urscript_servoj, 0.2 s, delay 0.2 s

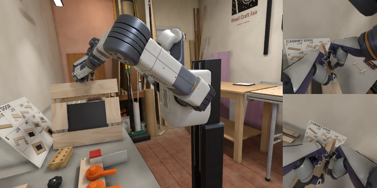R joints 139 38 -109 95 102 -70 60, 561 -130 348, 1 18 -98, 100 -1 1, 19, tips 14 23 123, 15 71 125, 7 44 73, -10 41 65, -22 39 59. L joints 127 23 -100 101 85 -42 110, 534 -121 345, 0 -75 -66, -100 0 -1, 24, tips 17 -20 124, 16 -75 125, 6 -43 75, -10 -40 66, -22 -39 60. Torso joints 624. Base. Camera 359 720 386, -15 -97 -18, -98 16 -8
servoj([2.4230, 0.6679, -1.9066, 1.6642, 1.7860, -1.2299, 1.0489]) # right
rq_move(203) # right
set_thumb([0.014, 0.023, 0.123]) # right
set_index([0.015, 0.071, 0.125]) # right
set_middle([0.007, 0.044, 0.073]) # right
set_ring([-0.010, 0.041, 0.065]) # right
set_little([-0.022, 0.039, 0.059]) # right
servoj([2.2093, 0.4058, -1.7387, 1.7592, 1.4758, -0.7310, 1.9134]) # left
rq_move(191) # left
set_thumb([0.017, -0.020, 0.124]) # left
set_index([0.016, -0.075, 0.125]) # left
set_middle([0.006, -0.043, 0.075]) # left
set_ring([-0.010, -0.040, 0.066]) # left
set_little([-0.022, -0.039, 0.060]) # left
set_torso([0.624])
set_base([0.000, 0.000, 0.0000])

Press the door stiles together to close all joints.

servoj([2.4165, 0.4670, -1.8888, 1.5728, 1.7972, -1.2611, 1.1265]) # right
rq_move(194) # right
set_thumb([0.015, 0.021, 0.124]) # right
set_index([0.015, 0.073, 0.125]) # right
set_little([-0.021, 0.039, 0.058]) # right
servoj([2.2071, 0.5894, -1.7271, 1.8330, 1.5733, -0.7515, 1.7468]) # left
rq_move(189) # left
set_thumb([0.011, -0.019, 0.124]) # left
set_index([0.014, -0.074, 0.125]) # left
set_little([-0.021, -0.039, 0.059]) # left
set_base([0.000, 0.000, 0.0002])
